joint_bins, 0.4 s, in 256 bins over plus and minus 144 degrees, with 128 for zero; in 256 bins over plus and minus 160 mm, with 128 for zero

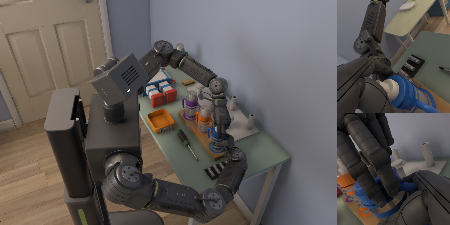R joints 59 6 -81 63 130 -36 -5, 473 198 73, -62 66 -42, 73 69 0, 48, tips 13 10 104, 17 69 105, 3 72 106, -10 73 102, -23 68 92. L joints 100 61 -111 104 122 -52 -56, 471 202 130, 0 2 -100, -9 100 2, 60, tips 13 -9 105, 20 -82 105, 5 -83 105, -8 -34 55, -18 -33 50. Torso joints 645. Base. Camera 150 -780 1147, 8 74 -67, 100 -10 0

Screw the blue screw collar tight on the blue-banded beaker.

128 128 128 128 128 128 128 105 127 128 127 128 128 128 128 128 128 128 128 128 128 128 128 128 123 128 122 133 118 112 185 128 127 128 128 128 128 128 128 128 128 128 128 128 128 128 128 128 128 128
